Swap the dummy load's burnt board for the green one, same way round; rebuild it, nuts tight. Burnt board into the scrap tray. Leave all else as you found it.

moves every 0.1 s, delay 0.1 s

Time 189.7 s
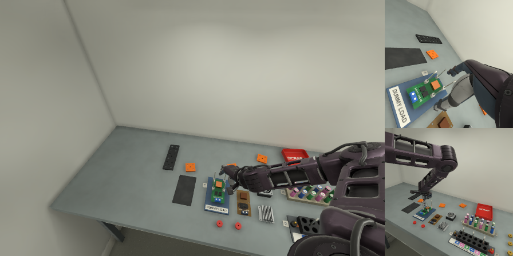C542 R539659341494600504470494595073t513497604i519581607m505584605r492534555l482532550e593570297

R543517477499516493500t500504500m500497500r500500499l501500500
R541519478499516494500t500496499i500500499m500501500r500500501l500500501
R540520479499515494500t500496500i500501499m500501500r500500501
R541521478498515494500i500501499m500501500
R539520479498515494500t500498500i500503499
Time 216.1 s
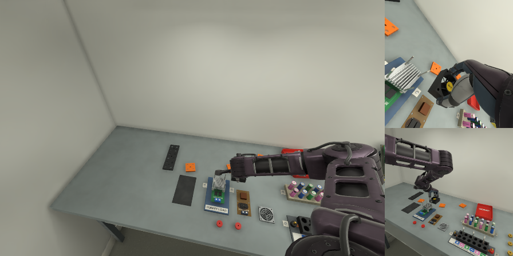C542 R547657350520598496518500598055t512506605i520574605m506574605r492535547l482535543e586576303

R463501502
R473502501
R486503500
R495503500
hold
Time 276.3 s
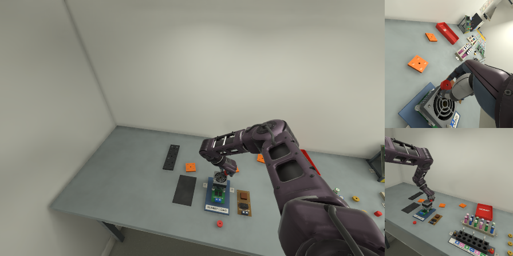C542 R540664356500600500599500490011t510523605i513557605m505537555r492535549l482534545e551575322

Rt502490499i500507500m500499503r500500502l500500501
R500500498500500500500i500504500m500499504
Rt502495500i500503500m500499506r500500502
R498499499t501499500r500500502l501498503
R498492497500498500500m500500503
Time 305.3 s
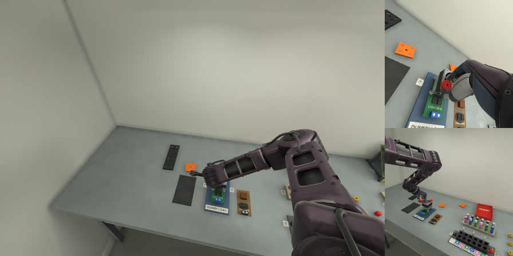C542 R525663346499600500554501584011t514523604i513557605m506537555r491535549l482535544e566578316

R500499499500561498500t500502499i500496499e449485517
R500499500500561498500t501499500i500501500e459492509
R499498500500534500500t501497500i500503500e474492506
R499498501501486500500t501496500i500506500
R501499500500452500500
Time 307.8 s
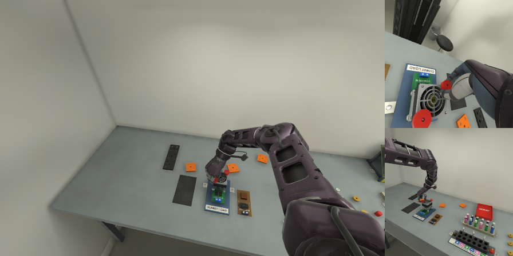C542 R526663347500600500430499428011t513523605i513557606m506537562r491534555l482533550e558576319

Rt501510498i501494498m500500498r500500498l501500498
R499499499500504499500i501495498m500500497
R499499499501525499500r500500497
R499499498501547500500m500500497l500500498
R500499498500559501500m500500497r500500498
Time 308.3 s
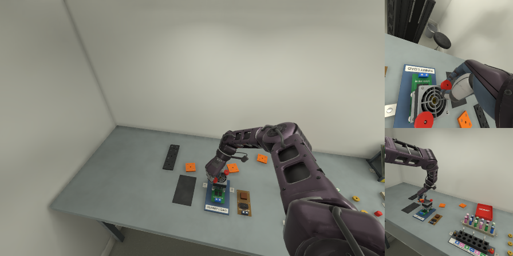C542 R525663346501600500420501439010t513524604i513556605m506537559r491534553l482533548e562575318

R500499499500561501500r500500498l500500498
R499499499500562500500
R498499499500561500500t502507499m500500498r500501498l500501498
R498499500501560501500e503488500
R498499500501561501500e505503496
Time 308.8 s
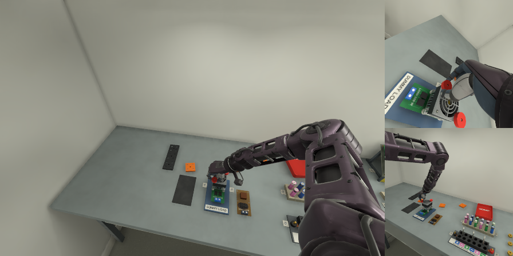C542 R525663347500600499410501543010t512524604i513556605m506537556r492534551l482534545e577567312

R499499500500561500500e506520492
R501500499499560499500r500501499
R501500499500561499500
R500500499500560499500e471519512
R500500499500561499500t501507498i500493499e464514515
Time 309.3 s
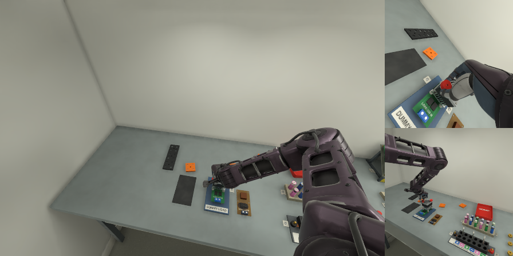C542 R525663346499600500500500600010t513525605i513557605m506537555r492535549l482534544e575574312

R500500499500560499500e456505519
R500500498500561499500e446491523
R500500499500561499500t500505499i501495499e444484521
R500499499500562499500t499502500i500499500e451488514
R500499498499553499500t500499500i500502500e465494507
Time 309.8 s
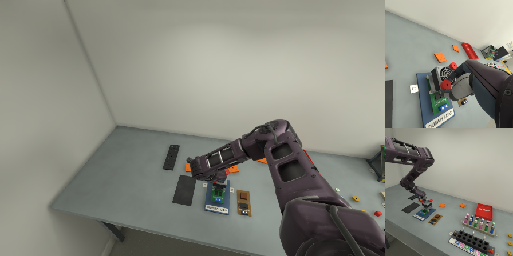C542 R526664346499600500590500544010t514524605i513556605m506537555r492535549l482534544e552574322

R500500498499511500500t501498500i500504500e484490504
R500500498500466500500t501496500i500506500
R501499498500444500500t500494499m500500503r500500502l500500501e518488500
R500499497499439500500i500502500m500500505l500500503e539501493
R498500498499439501500t499498500r500498503e555510485
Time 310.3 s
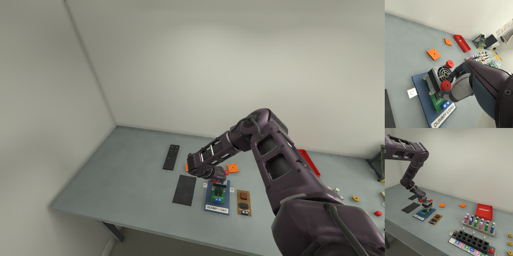C542 R526663347500600500589500546017t514519605i513561605m506537555r492535549l482534544e546568324

R499500499500439501500m499500504r500498503e562514477
R500499499501440501500m499500503r500499504l500500501e561513471
R500498500502440501500t500501500i500499500l500500501e552505472
R500499501501439501500r500500502l500500501e541497476
R499499500501439500500r500500501l501499502
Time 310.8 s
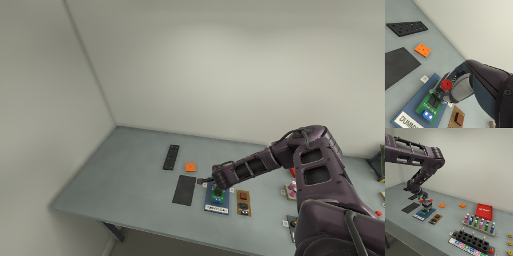C542 R525664346500600499498501600019t513517605i513562605m505537562r492534554l482534548e574573313

R499499500501439501500
R499499501500439501500
R499498501500439501500e482487515
R498497502500439501500e478498514
R500499500500440500500e480515509
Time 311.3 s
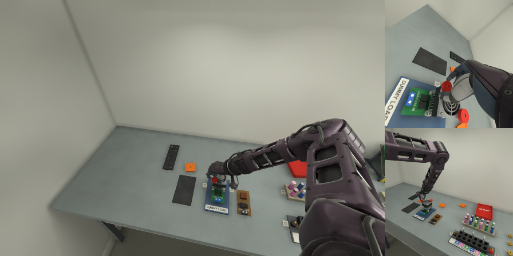C542 R525663347500600501408499540019t513518605i513561605m505537562r492534555l482533549e576566313

R501500499500440499500t500506500i500495500e476524508
R502501498500440498500
R500500498499444499500i500495500
R498498499499464500500t500505500i500499500
Rt500501499i500498499
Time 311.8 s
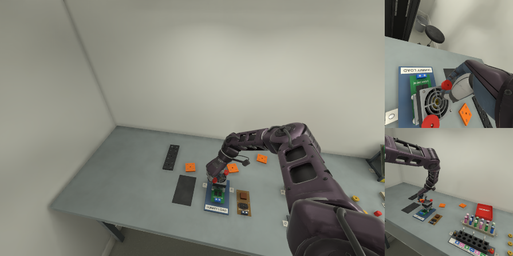C542 R525664347500600501422500437012t513523605i513558606m505537562r492534555l482533549e560576318

R499499498500498500500t499506498i500494498m500500499r500500499
Rm500500497r500500498l500500498
R499499498500505500500t500506498
R498499499500525500500m500500497r500500497
R499498499500547500500t501507498m500500497l500500498
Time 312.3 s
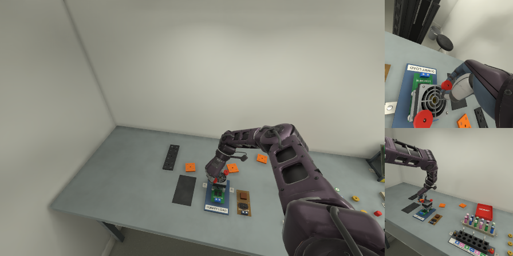C542 R525664346500600500428500430011t513523604i513556605m505537560r492534554l482533548e558577319

R500498499501558500500t501507499r500500498
R500498499501562500500m500500498r500500498l500500498
R499498499500561501500i501494499m500500498l500501498
R498499500500561501500r500501498
R498499500500561501500e502487501
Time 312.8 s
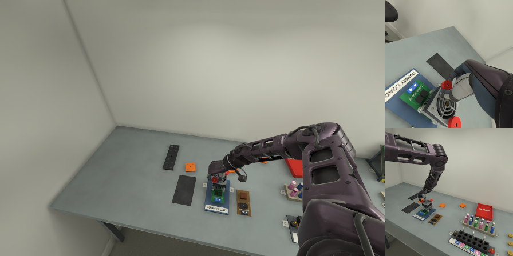C542 R525664347500600500403500522011t513523604i513557605m505537556r492533551l482534546e577569312

R499498501501560500500e504502497
R500499500501560499500e506520492
R502500499500561499500t502510498r500501499
R502500499500561499500
R501500499500561499500t501507498e471519512
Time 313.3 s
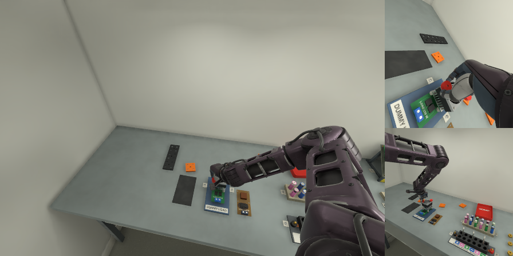C542 R525663347499600500477500597010t513524605i513556605m505537555r492535549l482534545e578572311

R500500499500561499500e463514516
R499500499500561499500e454504520
R499500499500561499500e446490523
R500500499500561499500t502504499i500495499e446484520
R500499500500561499500t501501500i500498500e454488513
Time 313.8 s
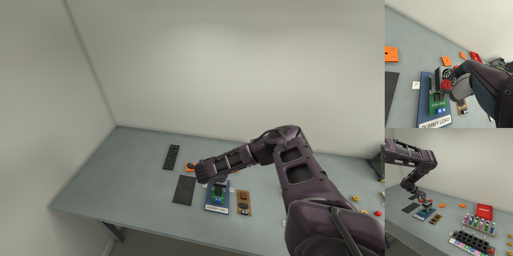C542 R525664346499600500578501563009t512525604i513556605m505537555r492535549l482534545e557576320

R499499499500553499500t500499500i500502500e465492507
R500499499500512500500t500498500i500504500e482487505
R500499500500466500500t501497500i500504500
R501499499499443500500e519488500
R500499497499439500500i500501500e539501493
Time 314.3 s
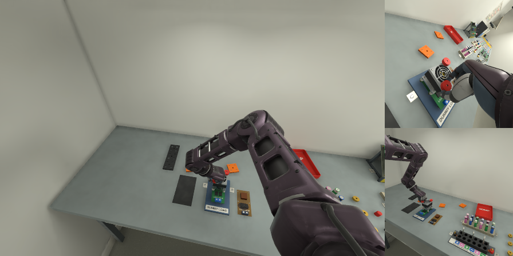C542 R526664346500600500597500526014t512521604i513559605m505537555r492535549l482534545e544569324

R499500498500439500500t500498500m500500502r500500501l500500501e555511485
R499500499501439501500t500498500m500500504r500499503l500499502e562515477
R500499500501439501500t500498500m500500505r500499504l500499503e562513471
R500498500501439501500r500499504l500499503e554504471
R500498500501440500500t500499500m500500503r500499502l501499502
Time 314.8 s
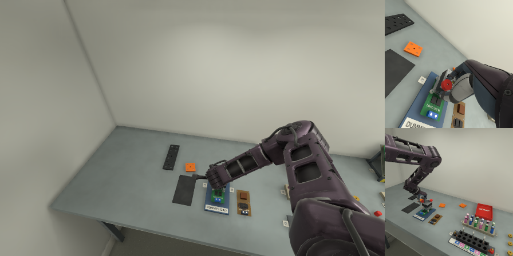C542 R525664346500600499519501598017t512519604i513560605m505536558r492534551l482534546e569573315

R500499500501440500500r500500502l501499502
R499500501501438501500i499501500m500500502r500500502l500500501
R499499501500438501500l500500501
R500499501500439501500l500500501
R499498501500440501500e481501512
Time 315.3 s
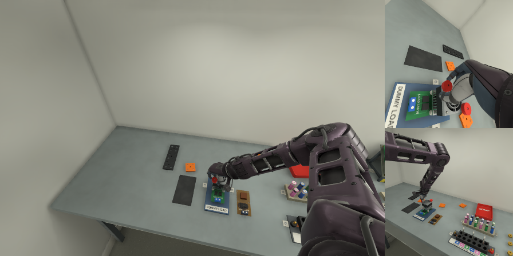C542 R525664346500600500420500560018t512518604i513561605m505536562r492534555l482533549e578568311

R499498500500440500500e480514509
R502500499500440498500t500505500i500496500
R501500499500439499500e464523512
R499500499499443500500i500496500
R499500498499465500500t500504500i500495500
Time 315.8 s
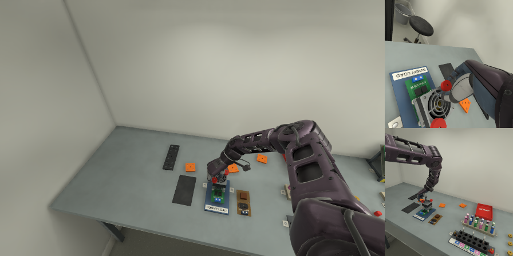C542 R525663347500600501411500454014t512521604i512559605m505536562r492534555l482533550e565573317

R498499498500488500500t500504500i501500500
Rt500503499i500497499
Rt501506498i501495498m500500498r500500498l500501498
R499499499500504500500m500500497l501500498
R498499499500525499500i501495500r500500497
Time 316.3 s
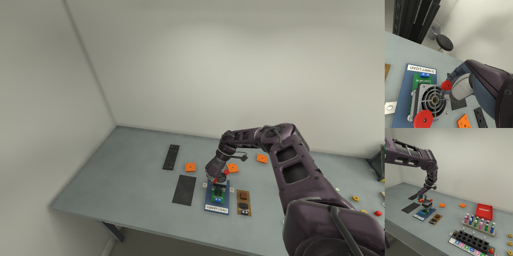C542 R525663346500600500430500429011t512523604i513557605m505536562r492534555l482533550e558576319

R499499499500547500500t501504499i500497500m500500497l500500498
R500498499500558501500r500500498
R500498499500561500500
R499499499500562500500t501504500r499501499l500501499
R498499499501561501500t501503500
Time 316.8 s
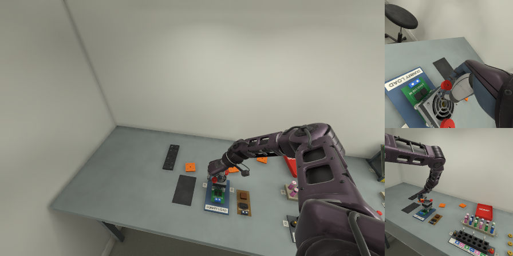C542 R525663347501600499400501500010t512524604i513556605m505536558r492534552l482533547e574571313

R498499499501560501500t502504499i500496499e502487501
R499499500501561500500t503506499m500500499r500500499e502502498
R500500499500561499500t504508498i500496499l500500499e505519493
R501500497499561499500t505508499m500501498r500501498
R499500497499560500500t506508498
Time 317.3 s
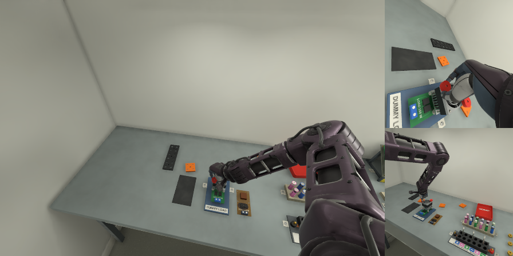C542 R525663347499600500457499590011t509523604i513555605m505536557r491534551l482534546e578569311

R498500498500561500500t505506499i500495499e471519512
R497500499500560499500t505505499e464514515
R497500499500561499500e454506519
R496501499499561499500e445492523
R497500500500562499500t503504499i501496499e444485521
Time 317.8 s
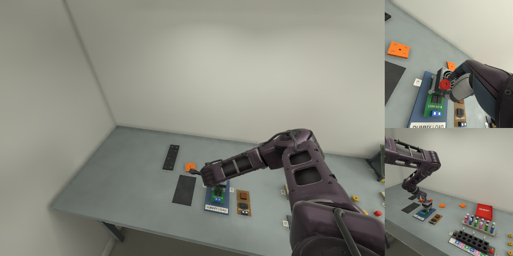C542 R526664346499600500561501579009t511525604i512556605m505537555r491535549l482534545e563578317

R497499502500562499500t501500500i500499500e451488514
R497499502500554500500t501498500i500503500e462492508
R496499503501515500500t502496501i499506501e481489504
R497499504501473500500t504493501i500507501e497486503
R499500501500452500500t504491500i500506500m500500502r500500502l500499502e512487501
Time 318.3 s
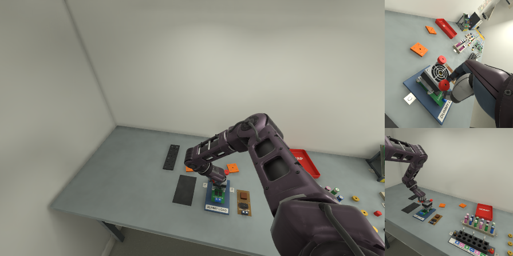C542 R526664346500600500600500505012t509523604i513557605m505537555r491535549l482534545e543571324

R500499498499448500500t502493500i500504500m500500505r500500503l501499502e527496497
R499499498500448501500t501496500r500499505l501498503e541506491
R499500499500449501500m500500504l501499502e549512485
R499500500500449499500i500501500m500499503r500499503e549513481
R499499500499451495500m500500502l500500501e544513479
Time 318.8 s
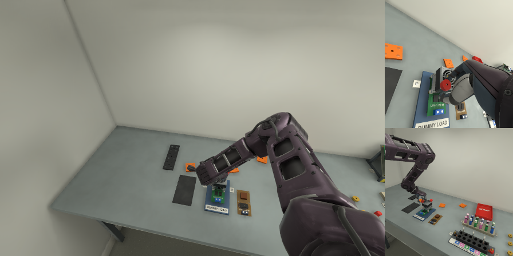C542 R526664346500600499556501583023t512515604i512563605m505537560r491534553l482532548e558571321

R497499500498455484500m500500501e522509488
R495500499500457473500r500500501
R493501498504460468500l500501501e487507504
R494502497508460468500e490512501
R497503495513459471500e503519493
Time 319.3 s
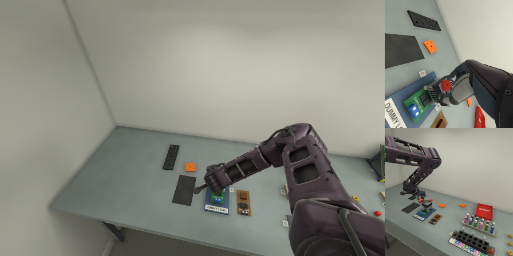C542 R525664346533594509476499597023t512515604i513564605m505537562r492534555l482532549e565575317

R500502494516458475500e517523484
R502502493518457481500e527522477
R503502494519456485500e533513475
R503500497515453492500
R504500498510450497500
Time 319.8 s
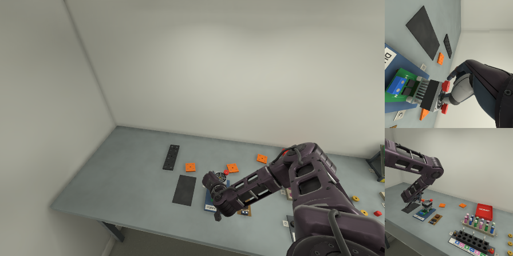C542 R525664346539565565414499552023t512515604i513564605m505537562r492534556l482533550e574585309

R505501498506455499500
R507502498504461499500e515488493
R506501499503467500500e504491501
R504501500501480499500
R500501500
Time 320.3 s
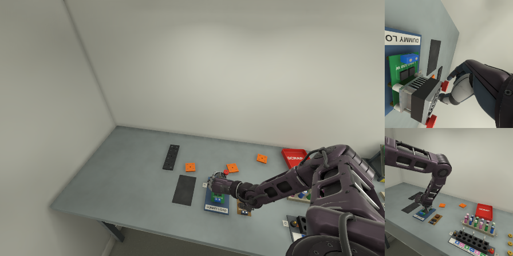C542 R525664346480554582403500477023t512515604i513564605m505537562r492534556l482533550e584579304

hold
hold
Rt500505500i500495500
hold
Ri500495500
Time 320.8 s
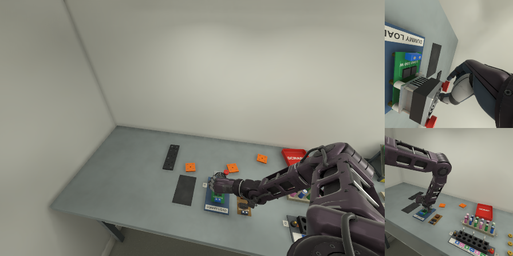C542 R526664346476554581404500471020t512517604i513562605m505537562r492534556l482533550e584578304

R499499499t500504500i500495500
Rt500503500i500495500
Rt500503500i500495500
Rt500504500i500499500
Rt500504500
Rt500504500
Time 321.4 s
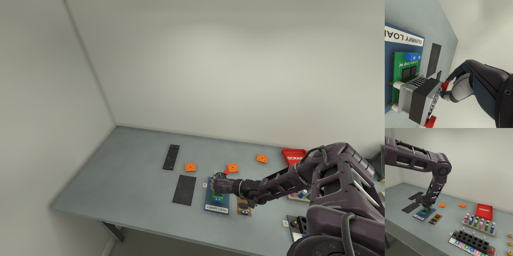C542 R526664346476554581404500471012t512523604i513557606m505537562r492534556l482533550e584578304

Rt501509497i502486496r500500499
Rt503526490i505470487m500500498r500500498l500500498
Rt506539478i509458474m500500497l501500498
R499500499500502500500t506541475i509458472r500500498
R499500499500508500500m500500497r500500498l501501498e505506493
R497499499500515501500r500500498
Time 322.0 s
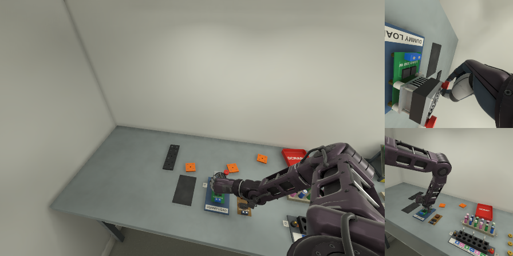C542 R526664346478554581404500474008t512526604i513554605m505537559r492534553l482533548e584578304

R496499499500519500500i510458471m500500497r500500498l500500498
R496499499500519500500i510457471r500500498l500500498
R496499499500519500500
R496499499500520500500m500500498r500500498l500500498
R496499500500520499500
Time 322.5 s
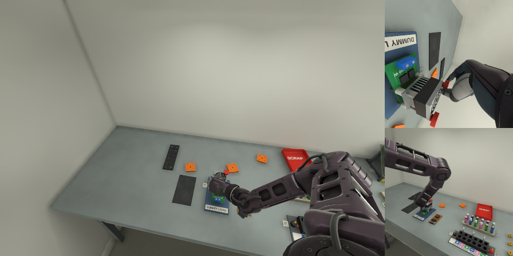C542 R525664345506554584400499507007t512527603i513556605m505537556r492534551l482534545e584583302

R496499500501519499500t507538476m500500498r500501498l500501498
R496499500501519500500
R496499500500519500500
R496499501500520500500m500501499r500501498
R497500501500518500500e484510506
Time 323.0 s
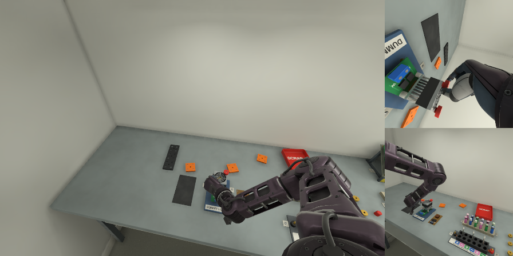C542 R525664345535554576409500541007t512527603i513556605m505537554r492535548l482535543e578589303

R498500500500511500500
hold
hold
hold
hold
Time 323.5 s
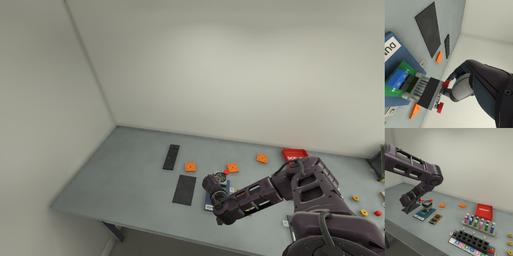C542 R525664346544555571415500553007t512527603i512556605m505538553r492536547l482535543e574592305

R498499501
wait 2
Rt504529486i507466483
Rt501509497i502489497
Rt500499500i500501500
Rt500498500i500504500
Rt500495499i499506500
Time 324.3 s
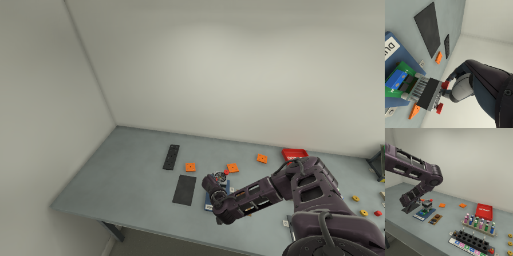C542 R525664346544554571415500553011t512524604i513556605m505538553r492536547l482535543e574592305

Rt500491500i500509500m500499504r500498502l500498502
Ri500505500m500498506r500499505l500499505
Rt500495501i500501500m500499506r500499504l500499504
R500500499501496500500t500499500m500500505
R501500499501483500500t500501500m500500504r500500502l500500501
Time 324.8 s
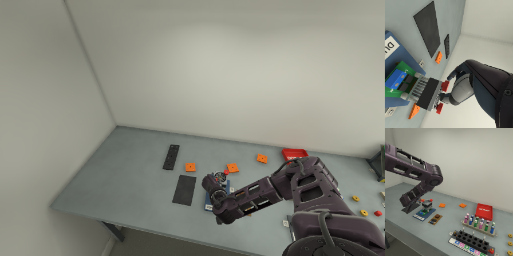C542 R525664346544554572415500552022t512515604i512563605m505536559r492534551l482533547e574592305

R503499498500469500500l500500501
R505499498500462500500
R505499498500461500500r500500502l501500501e521478493
R505500498500463500500l501500501e512481498
R504501499500466499500t500502500i500497500r500500503l501500502e504485503
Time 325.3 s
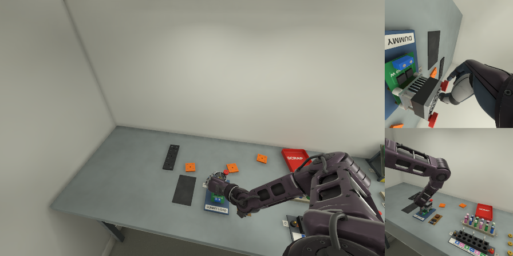C542 R524664346497553585400499497021t512516604i512562605m505536562r492534553l482533548e583584302

R503502499499478499500t500504500i500496500
R501501500499490499500i500496500
R499499499t500504500i500496500
Ri500496500
Rt500503500i500496500
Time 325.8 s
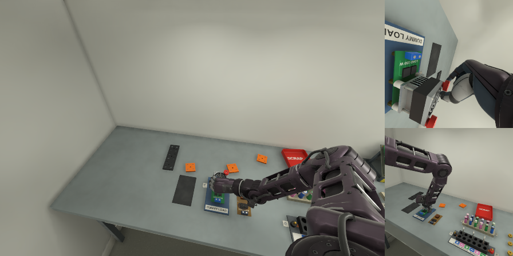C542 R525664346475554580404500471014t512520604i513558605m505536562r492534556l482533550e585579303

Rt500503500i500496500
Rt500503500i500501500
Rt500503500i500501500
Rt501504500i501494499
Rt502521492i504476491m500500498r500500498l500500499
Rt505535482i508462480m500500497l500500498
Rt506541475i509459473r500500497
R499500499500506500500m500500497l500500498
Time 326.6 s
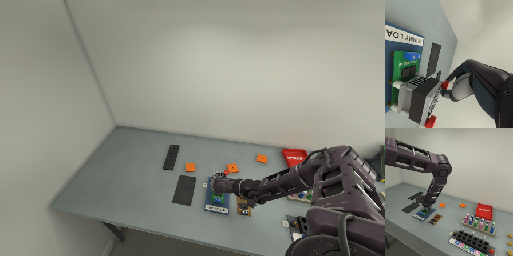C542 R525664346475554580404500471008t513525604i513554605m506536560r492534554l482533549e585579303

R497499499500514500500t506541475i509459473m500500497r500500498l501500498
R496499499500518500500t507540475r500500498
R496499499501520500500m500500497r500500498l500500498
R496499499501520500500
R496500500500520500500m500500497r500500498l500500498
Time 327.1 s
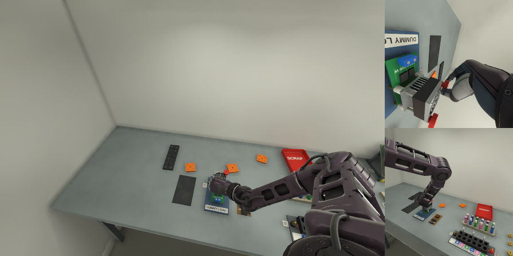C542 R525664346498554584400499498007t512526604i513555605m506536556r492534551l482533546e585582301

R496500500500519500500
R496499500500519499500i509459473m500501498r500500498l500501498e488509506
R496500500500520499500e486509507
R497500500500520500500
R497499500500520500500m500501499r499501499l500501499
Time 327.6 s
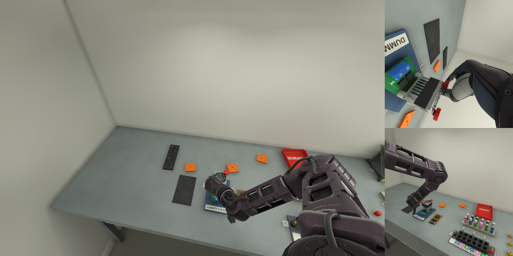C542 R525664346527554580405500533008t512526604i513555605m506537553r492534549l482534544e580587303

R497499501500519500500
R498500500500513500500
hold
Ri509459474r500501499
R499499500
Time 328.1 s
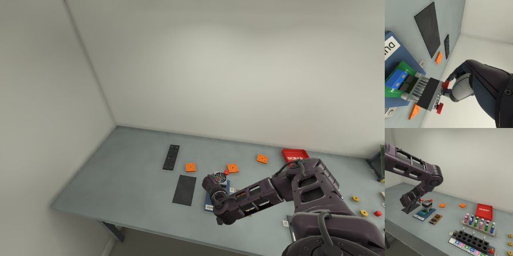C542 R525664346544554572415500552008t511526604i513555604m506538552r491535548l482535543e574592304

Rt507537480i507464480
Rt503517494i503483494
Rt500499500i500501500r500499501
R500500499500501499500t500498500i500503500
R500500499t500496499i499505500
Rt500491499i499508500m500499504r500500502l500499503
Rt501492500i499509501m500498506
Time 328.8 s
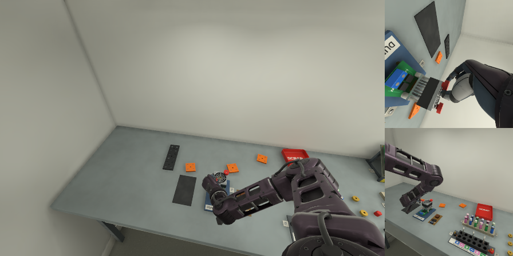C542 R525664346544554571415500553014t511522604i513559605m506538552r492535548l482535543e574592304

Rt501495501i500504501m500499507r500499505l500499505
R499500499500499500500t501499501i500499501m500500506r500500503
R500499499500487500500i500497500r500500502
R502499499501472500500m500500503r500500502
R504499498501464501500t500501500l500500501e526477493
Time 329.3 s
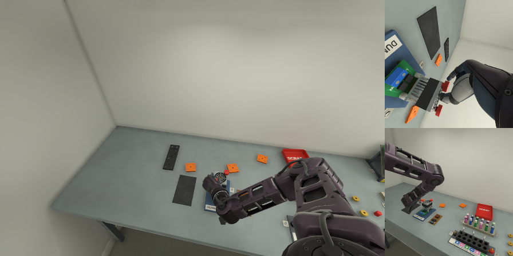C542 R525664346535554577409500542021t512516605i513563606m506537561r492534552l482534548e576591304

R505499498500461501500e522477494
R505499499500462500500r500500502e516481496
R505500500500464499500e508484501
R504501500499474498500t500505500i500495500l501499501
R502501499499487499500
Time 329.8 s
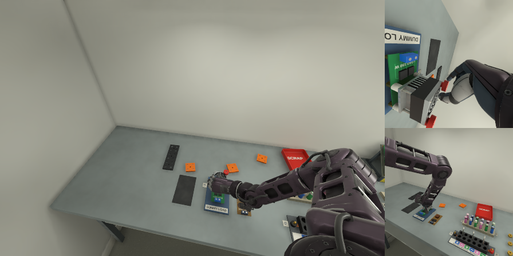C542 R525664346480553582403500477020t512516605i512562605m506536562r492534555l481534549e585581302

Rt500505500i500494500
R499499499500500500500t500505500i500494500
Rt500504500i500494500
Rt500504500i500499500
Rt501507498i502490497
Rt503525490i505473488m500500498r500500498l500500499
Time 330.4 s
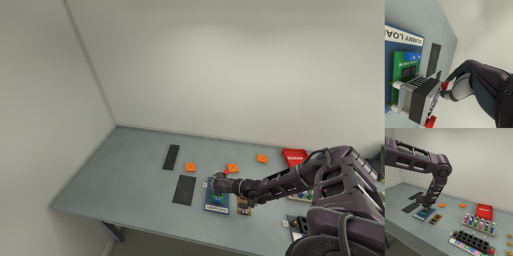C542 R525664346475554581404500471010t513524605i513556606m506536562r492534556l482533550e585579303

Rt505538479i508460476m500500497l500500498
Rt506541474i509458471r500500497l501500498
R499500499500504500500t506541475m500500497l501500498
R498499499500512500500m500500497r500500498l501500498
R496499499500517500500r500500498
R496499499500519500500m500500497r500500498l500500498
